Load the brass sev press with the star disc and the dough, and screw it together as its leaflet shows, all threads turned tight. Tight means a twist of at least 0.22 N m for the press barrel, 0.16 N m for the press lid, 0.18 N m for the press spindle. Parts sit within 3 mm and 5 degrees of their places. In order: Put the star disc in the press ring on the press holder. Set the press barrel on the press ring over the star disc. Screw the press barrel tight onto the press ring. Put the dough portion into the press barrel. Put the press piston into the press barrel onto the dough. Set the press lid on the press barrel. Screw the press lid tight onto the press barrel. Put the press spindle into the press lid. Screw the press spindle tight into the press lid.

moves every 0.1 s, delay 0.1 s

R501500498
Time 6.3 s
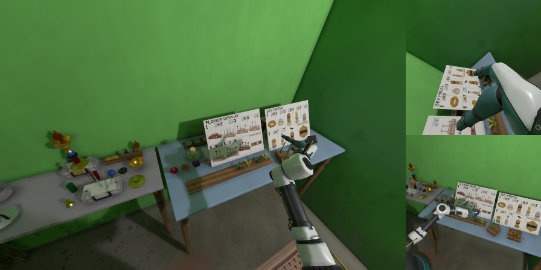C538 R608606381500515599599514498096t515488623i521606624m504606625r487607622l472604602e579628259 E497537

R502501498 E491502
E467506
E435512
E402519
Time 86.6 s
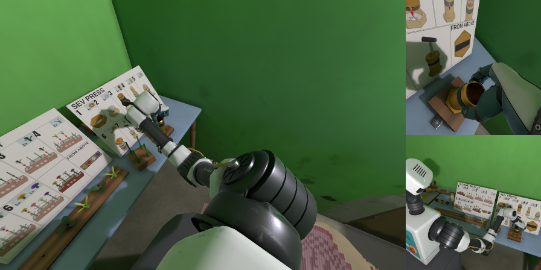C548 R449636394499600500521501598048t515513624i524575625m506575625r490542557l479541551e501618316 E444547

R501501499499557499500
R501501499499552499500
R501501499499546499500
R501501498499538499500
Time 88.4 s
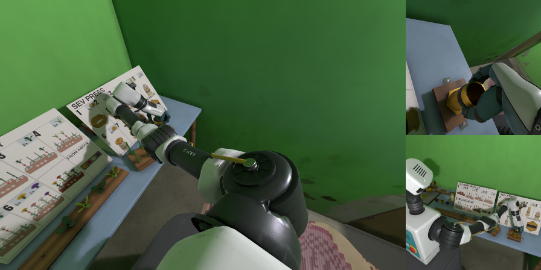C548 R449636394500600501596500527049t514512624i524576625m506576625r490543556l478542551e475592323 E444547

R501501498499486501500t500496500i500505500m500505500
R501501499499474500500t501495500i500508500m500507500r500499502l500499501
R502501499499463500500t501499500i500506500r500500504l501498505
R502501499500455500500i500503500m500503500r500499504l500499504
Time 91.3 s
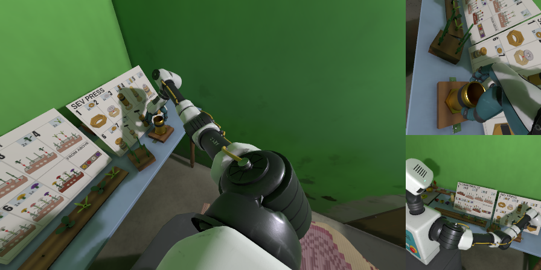C548 R448636393500600499416499446054t515512624i524580625m506580626r490540566l478539559e505593340 E444547

R502501500500502500500t500499500i500495500m500495500
R501501500499504500500i500495500m500499500
R502501501500511500500t500505500i500499500m500498499
R502501501500520500500t501514499i499497499m500495498r500501498l501500498
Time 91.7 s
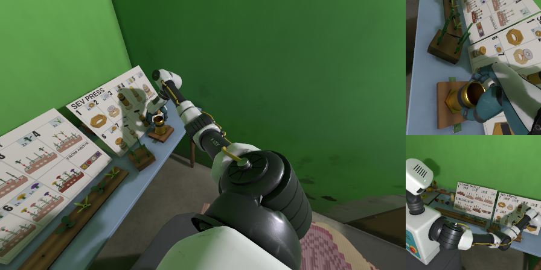C548 R448636393500600500415500447051t515511624i524576626m506577626r490540566l478539559e506594340 E444547

R503502501500533500500t502520498i499493499m500492498r500500497
R502502501500545500500t502519497i499491498m500491498r500500497l501500497
R502502500500551500500t502519497i499489499m500489498r500500497
R502502500500552501500r500500497l501500498
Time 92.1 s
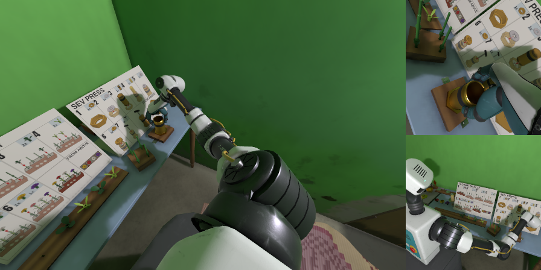C548 R449636393501600500402501479048t515514624i524577625m506577625r490540563l479539558e519603336 E444547

R502502500500553501500i498489498r500500497l500500498
R502502500500556500500t502519497r500500497l500500498
R502502500500558499500
R502502500500560499500r500501498l500501498
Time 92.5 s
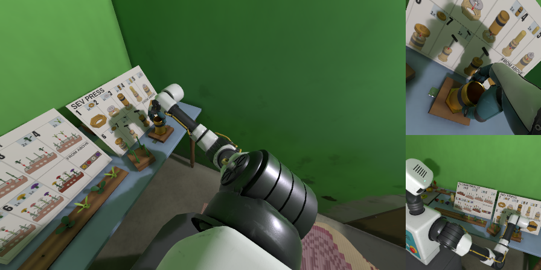C548 R448636393500600499419500558047t515514624i524576625m506576626r490540560l479539554e524614327 E444547

R502502500500561499500
R502502500500561499500
R502502500500562499500r500501499l500501498
R502502499499563499500
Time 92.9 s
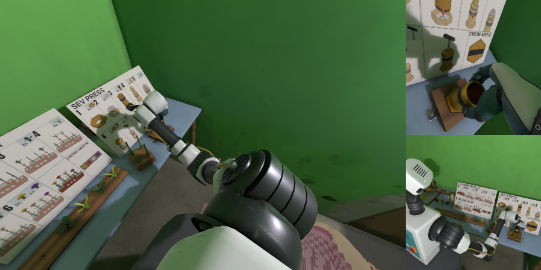C548 R449636394499600500489500599047t515514624i524576625m506576625r490541558l478540553e506619317 E444547

R502502499499562499500
R502502499499557498500i499491499r499501499
R501501499499552498500
R501501498499545499500
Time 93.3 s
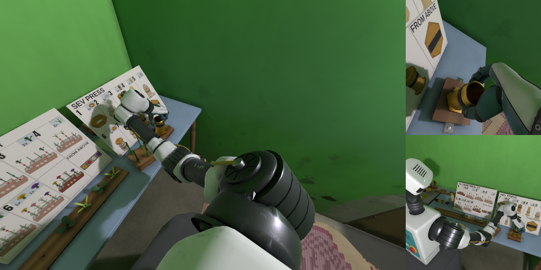C548 R449637394499600500567501574047t514513624i524575625m506575625r490541557l478541551e487609317 E444547

R502501498499537499500
R502501498499526499500
Rt505521497r500501499l500501500
R502501498499504500500
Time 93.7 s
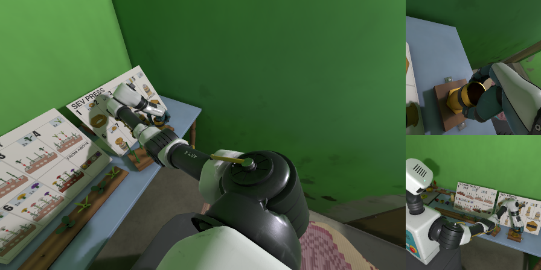C548 R449636394500600500594500534047t513514624i524575625m506576625r490542556l478541551e476594322 E444547

hold
hold
Rt502511499i499495499m500495499
R501501499499498500500t500501500i500499500m500499500
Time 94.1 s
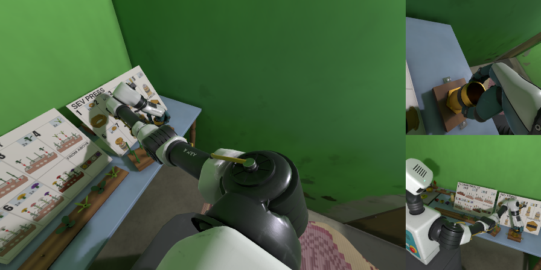C548 R449636394500600500596500527047t515514624i524575625m506576626r490543556l478542551e476593323 E444547

R501501499500492500500t499498500i500502500m500502500
R501502499500484500500t499496500i500504500m500504500
R502502499500471500500t500494500i500507500m500507500r500499502l500499501
R502501500500461501500t500497500i500506500m500507500r500499504l501497503
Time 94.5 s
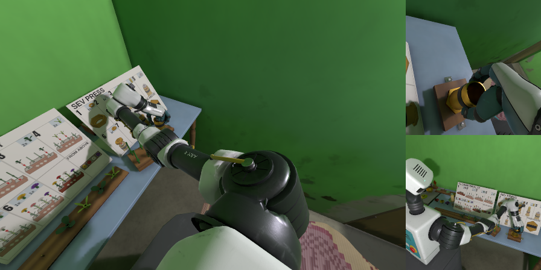C548 R449636393500600500594500534051t515512625i524578626m506578626r490543556l478542551e477597321 E444547

R503501500500453501500t501500500m500504500l501497504
R502501501500449500500i500501500m500500499r500499506l500500504
R502501500500446500500r500500504l501500503
R501501500500445500500t500501500m500499500r500500503
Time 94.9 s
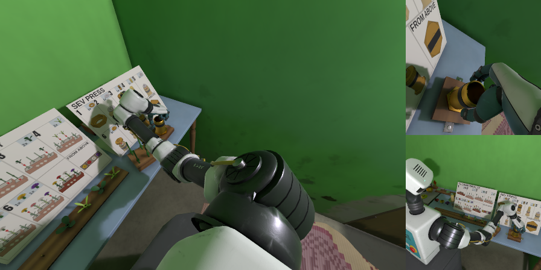C548 R449637393500600499553501585061t515509625i524584626m506584626r490541560l478539555e490612315 E444547

R502501500500445501500r500500502l500500502
R502501501500445501500r500500502l500500502
R502501501500445501500
R501501500500444501500r500499501l501500501
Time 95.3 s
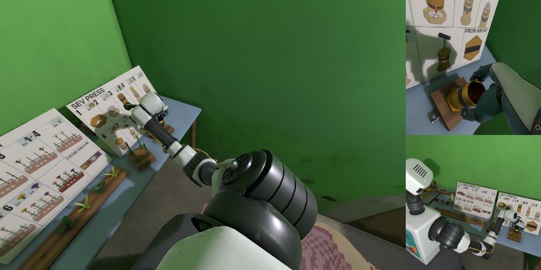C548 R449637393500600500479501598059t515510624i524584626m506583625r490541564l478540557e508619317 E444547

R501501500499445501500r500499501l501500501
R502501500499445501500
R502502501499445501500
R502501501499447501500
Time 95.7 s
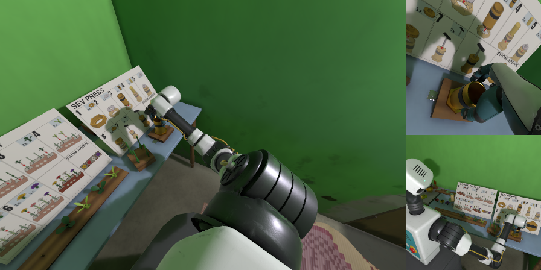C548 R448637393501600500416501555059t515510624i524584626m506583626r490540566l479540559e524614327 E444547

R502500501499448501500
R502500500499449501500
R502500500499452501500
R501500499499461501500
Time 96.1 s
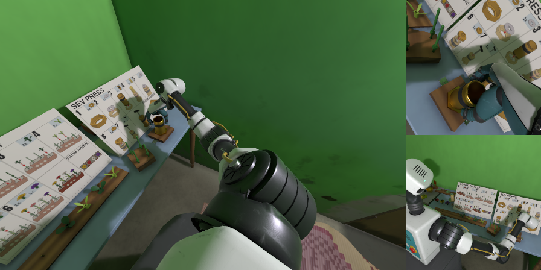C548 R448637393501600501401501484059t515510624i524584626m506583626r490540566l479540559e518603336 E444547

R501500499499472501500
R502500499500486500500
R503501500500495500500
R503501500
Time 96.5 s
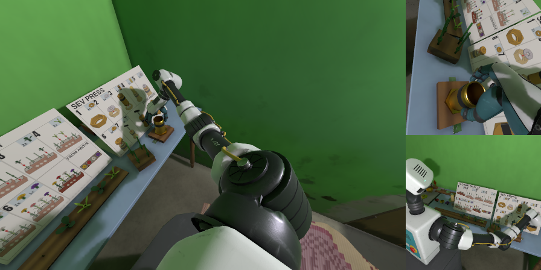C548 R448637393500600500416500446059t515510625i524584626m506583626r490540566l479540559e506594340 E444547

hold
Rt500503500i500497500m500496500
Rt500505500i500495500m500495500
R501501500500501500500m500495500
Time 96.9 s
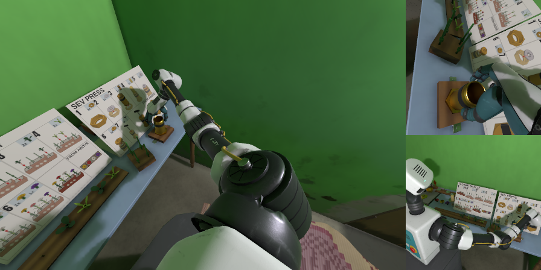C548 R449636393500600500416500445058t515510625i524584626m506583626r490540566l479540559e505593340 E444547

Rt500499500i500495500m500495500
Rt500499500i500495500m500495500
R502501499500502500500i500495500m500498500
R502501500500503500500i500499500
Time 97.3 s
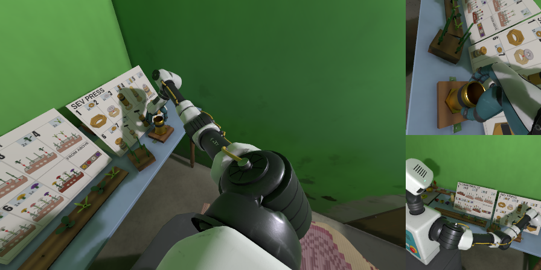C548 R448636393500600500416500446051t515511625i524577626m506577626r490540566l479540559e505594340 E444547

R503501500500510500500t500508500i499498500m500497499
R502501501500517500500t501516499i499494499m500493498r500500497l500500498
R502502501500531500500t502521497i499491498m500490497
R502502501500543500500t502519497r500500497l501500497
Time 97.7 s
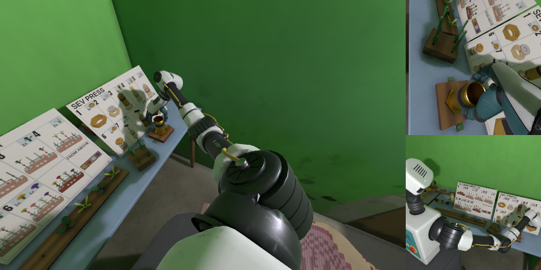C548 R449636393500600500409500458049t514513625i524576626m506576626r490540565l479540559e510597339 E444547

R502502500500550500500t502520497i499489498m500488497r500500497
R502502500500551500500l501501498
R502502500501553500500r500500497l500500498
R502502500501555500500
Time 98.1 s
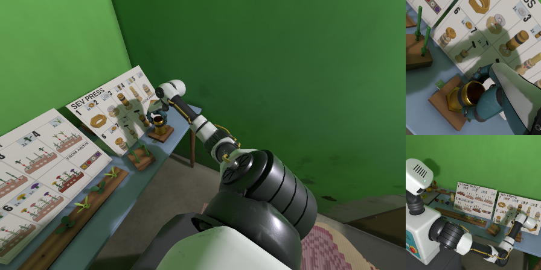C548 R448637393501600500401501512048t515514625i524576625m506576625r490540562l479540556e524608332 E444547

R502502500500557500500r500501497l500500498
R502502500500559500500
R502502500500559500500
R502501499500548499500r500501498l500501498
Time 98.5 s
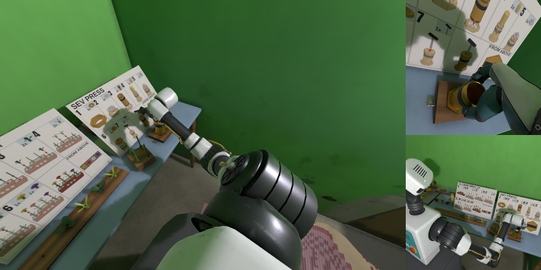C548 R448637393500600499445500584048t515514625i524576625m506576625r490541558l479540553e518618321 E444547

R502501499500533499500
R502501499500524499500
R502501499500521499500t503519497r499501499l500501499
R502501499500521499500
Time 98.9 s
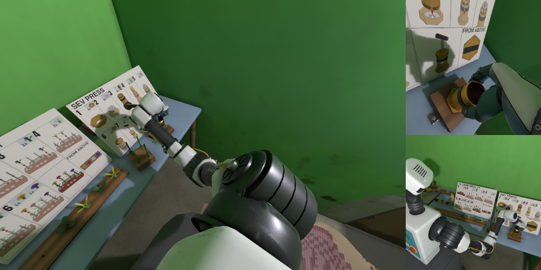C548 R449637393499600500495500600048t515514625i524576625m506576625r490542556l478541551e505619315 E444547

R501502499499522499500
R501502500499534499500
R501502499499549499500
R501501499499556499500
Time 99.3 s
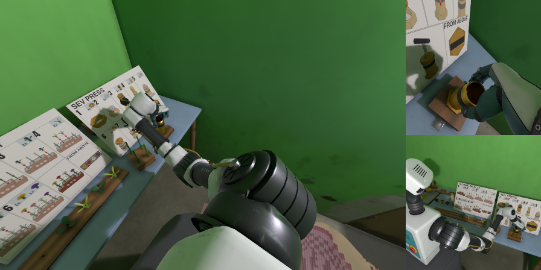C548 R449637394499600500522500597048t516513625i524576625m506576625r490542556l478542551e496616315 E444547

R501501498500553499500
R501501498500547499500
R501501498499538499500
R502501498499529500500
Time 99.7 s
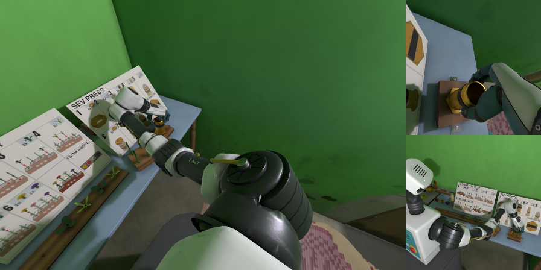C548 R449637394500600501586500551048t515513624i524575625m506575625r490542556l478542551e480602319 E444547

R502501498499516500500
hold
hold
Rt503519498i499491499m499491498r500501500
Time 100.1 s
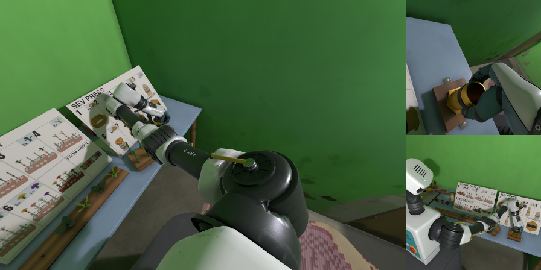C548 R449637394500600500596500527048t515513624i524575625m506575625r490542556l478542551e475593323 E444547

R501501499500498500500t501508499i499496499m500496499
R501501499500492500500t500499500i500501500m500501500r500499500
R501501499500483500500t499497500i500502500m501502500r500499500
R502501499500471500500t499495500i500504500m500504500
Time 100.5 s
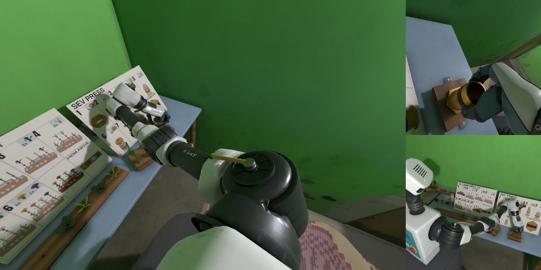C548 R449637393500600500595500531049t516513624i524577625m506576626r490543556l478542551e476594322 E444547

R502501500500460501500t499495500i500506500m500507500r500499502l500499501
R502501500500453501500t500499500i500506500m500507500r500499506l501498505
R502501501500448500500t500501500i500503500m500504500r500499505l500498504
R502501500500446500500m500501500l501499506
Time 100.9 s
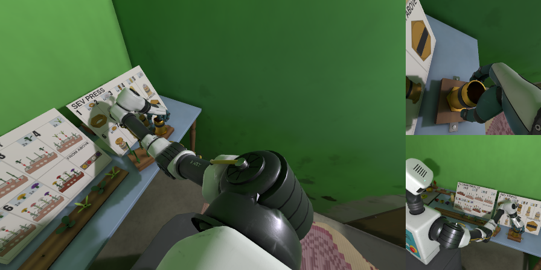C548 R449637393499600500568501573061t515508625i524583625m506583626r490541558l478541552e486609316 E444547

R502501500500445500500m500499500r500500502
R502501501500445500500t500501500r500500502l501499504
R502502501500444500500r500500502l500500502
R502501501500444501500r500500502
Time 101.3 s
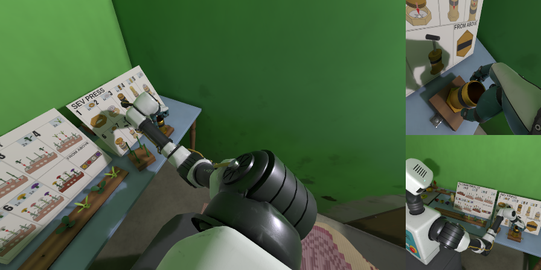C548 R449637393500600500508500600060t515509624i524584625m506584626r490541562l479540558e503619315 E444547

R502501500499444501500r500500502
R502501500499445501500r500500502
R501501500499445501500
R502502501499445501500
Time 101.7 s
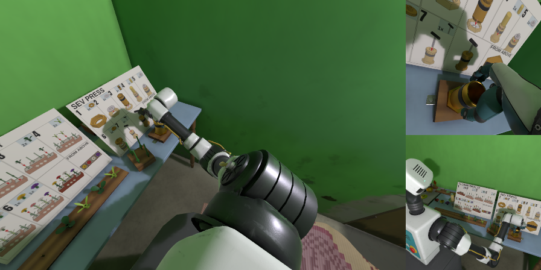C548 R448637393501600500428501570060t515510624i524584625m506584626r490541565l478539559e521616324 E444547

R502501501499446501500
R502501501499447501500
R502500500498449501500
R502500500499453501500
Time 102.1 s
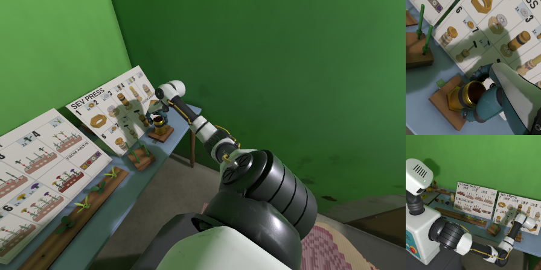C548 R448637393501600501400501502060t515510624i524584625m506584626r490541566l478539559e522606334 E444547

R501500499499461501500
R501500499500472501500
R502500499500486500500
hold
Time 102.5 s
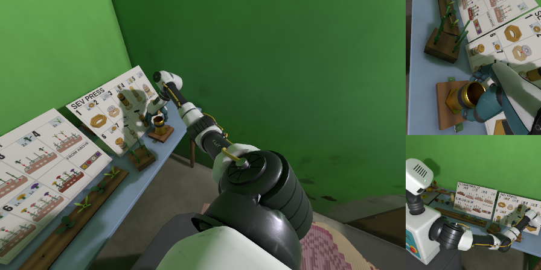C548 R448637393500600500414500449060t515510624i524584625m506584626r490541566l478539559e507595339 E444547

hold
hold
Rt500503500i500496500m500496500
Rt500505500i500495500m500495500
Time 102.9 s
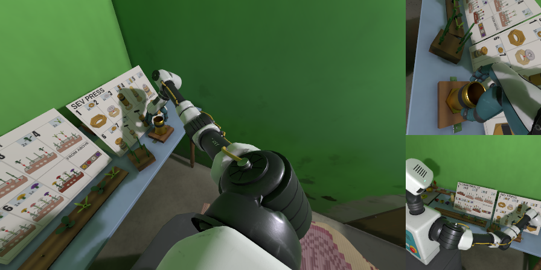C548 R449637393500600500416500446060t515510624i524584625m506584626r490541566l478539559e506594340 E444547

Ri500495500m500495500
R502501500500501501500t500499500i500495500m500494500
R502501500500502501500t500499500i500495500m500494500
R502501500500504500500i500495500m500499500
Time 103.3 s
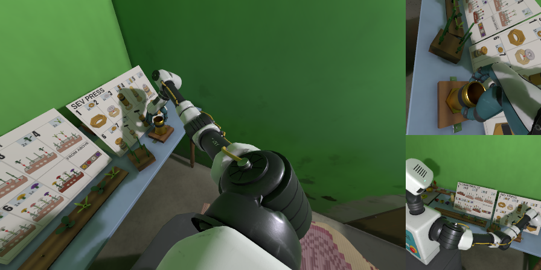C548 R449637393500600500416500446052t515512625i524579625m506579626r490541566l478539559e506594340 E444547

R502501501500511500500i500495500
R502501501500520500500t501513499i499495499m500493498r500500499l501500499
R502501501500533500500t502526496i498489498m500486496r500500497l501500498
R502501501500545500500t503535491i497483496m500482494l501500497
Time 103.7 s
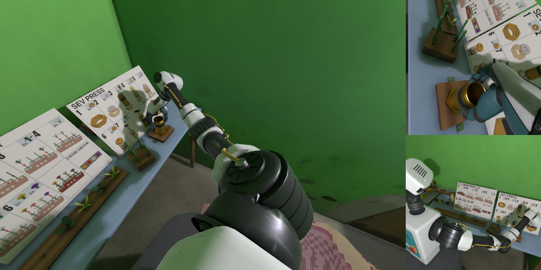C548 R449637393500600500409500459049t515512625i525575626m506577626r490541566l478539559e511598339 E444547

R502501501500550500500r500500497
R502501501500551501500t502534491i498480495m499480494r500500497l501500498
R502501500500552501500l500500498
R502501500500551500500r500500497l500500498
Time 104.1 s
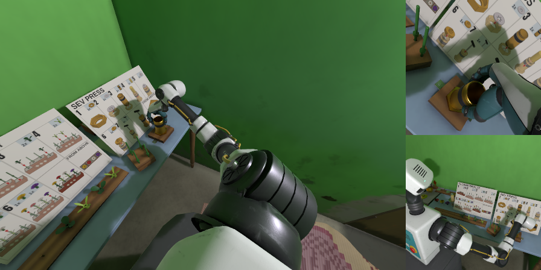C548 R448637393500600500403501523046t515515624i525575625m506576625r490540562l479540556e525609332 E444547

R502501501500552500500
R502501501500552500500r500501497l500501498
R503501500500552499500
R503501500500550499500
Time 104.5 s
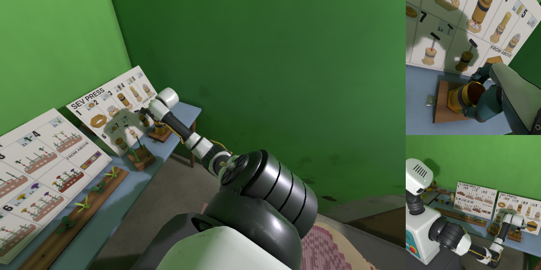C548 R448637393499600500442500581046t514514624i525574625m505575625r490541559l479540554e519618322 E444547

R502501499500539499500t504535491m500481494r500501498l500501498
R502501499500527499500
R502501500499521499500
R502501500499519500500t503532492i497483496m500483494r499501499
